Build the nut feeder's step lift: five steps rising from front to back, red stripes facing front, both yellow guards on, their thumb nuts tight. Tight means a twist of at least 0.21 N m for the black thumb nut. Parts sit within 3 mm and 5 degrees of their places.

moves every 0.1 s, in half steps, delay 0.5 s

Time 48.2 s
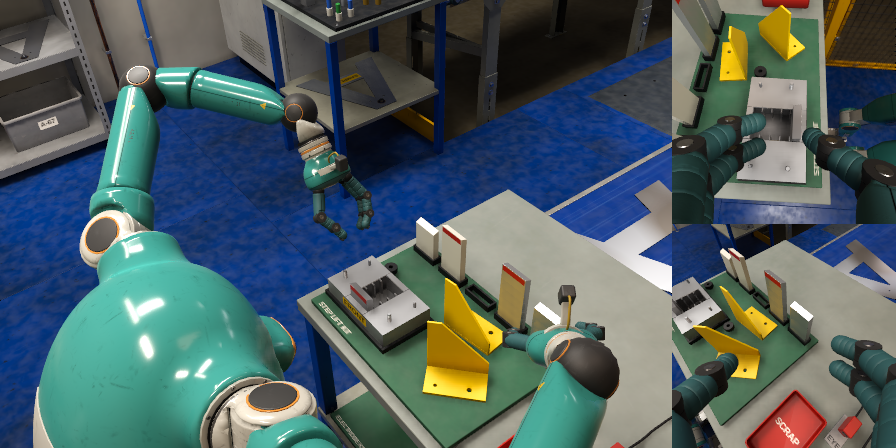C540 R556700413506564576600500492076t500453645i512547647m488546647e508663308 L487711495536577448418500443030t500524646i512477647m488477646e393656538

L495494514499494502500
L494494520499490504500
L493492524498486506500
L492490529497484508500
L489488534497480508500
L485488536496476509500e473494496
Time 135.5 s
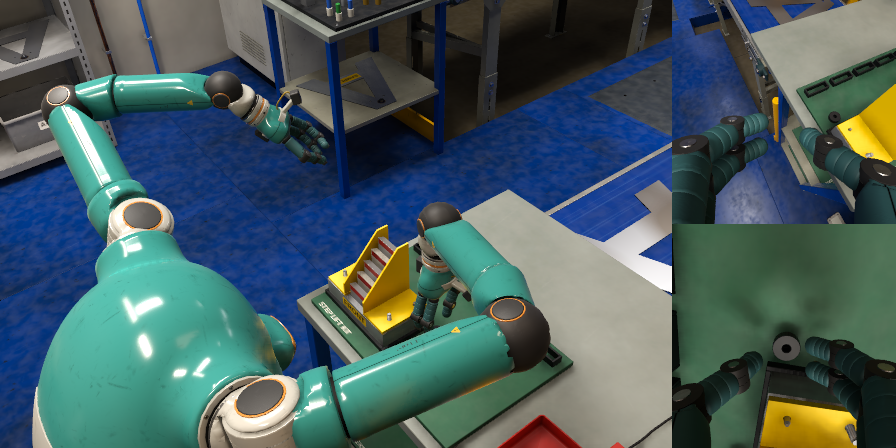C540 R523749465500600500433500425034t500474646i512525647m488525647e540676393 L471700542570571506509500400025t500522645i512479647m488479646e356660532

hold
Rt500504500i500496500m500496500
Ri500495500m500495500
Rt500504500i500495500m500495500
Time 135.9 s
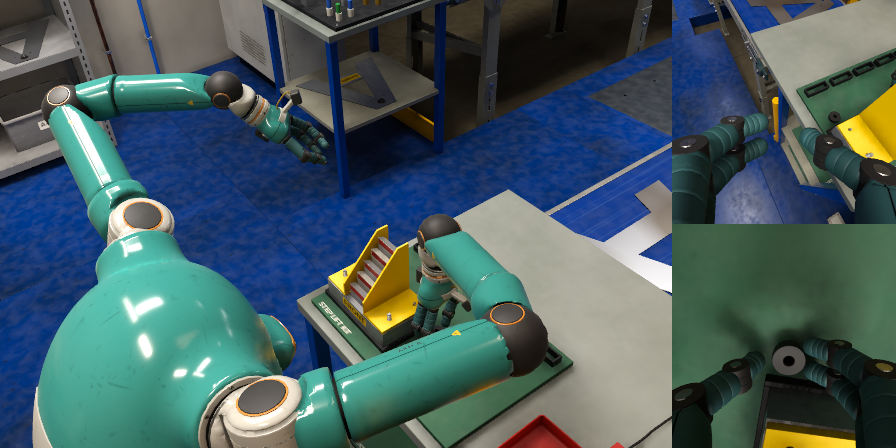C540 R523755466499600500433500425031t500476646i512524647m488524647e540680395 L472700542570571506509500400025t500522645i512479647m488479646e356660532

Rt500504500i500495500m500495500
Rt500504500i500495500m500495500
Rt500501500i500499500m500499500
Rt500504498i500496498m500496498
Rt500508497i500493497m500493497
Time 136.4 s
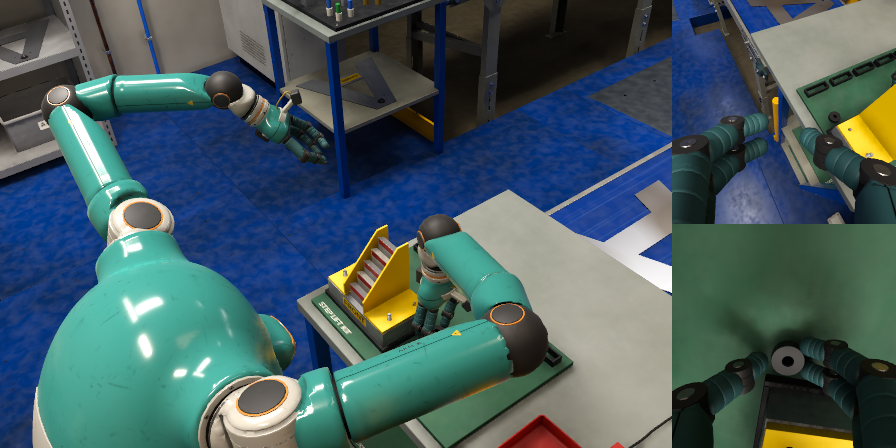C540 R523755466500600500433500425024t500479645i512520647m488520647e540680394 L472700542570571506509500400025t500522645i512479647m488479646e356660532

R500498500t500511496i500492497m500492497
R500484500
R497466501500502500500i500492498m500492498
R493452500500504500500
R483448500500508500500
R466450501500516500500
